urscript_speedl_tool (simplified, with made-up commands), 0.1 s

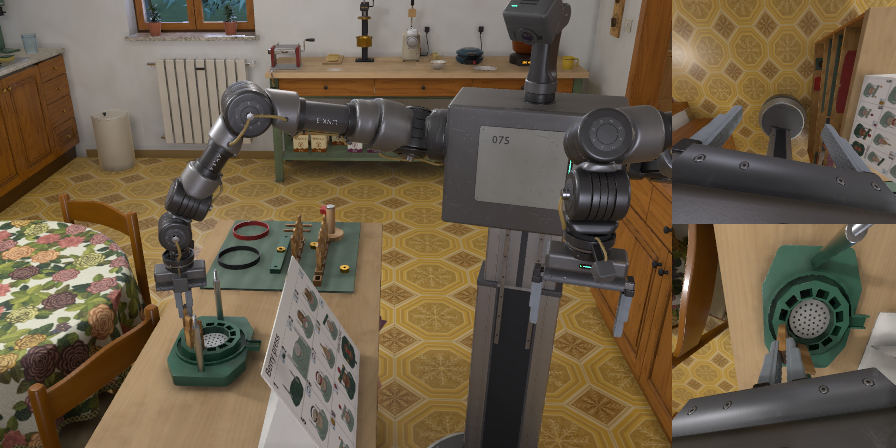R -363 803 1256, -1 100 1, 98 0 21, 8. L 358 553 824, 0 100 0, -94 0 33, 110. Base. Camera 932, -1 42 91, 100 2 0

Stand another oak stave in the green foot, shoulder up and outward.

right: speedl(in_tool([0.007, -0.003, 0.046, 0.00, 0.00, 0.00]), a=5)
right: rq_move(255)
left: speedl(in_tool([0.000, 0.000, 0.000, 0.00, 0.00, 0.00]), a=5)
left: rq_move(0)
set_base([0.000, 0.000, 0.00])
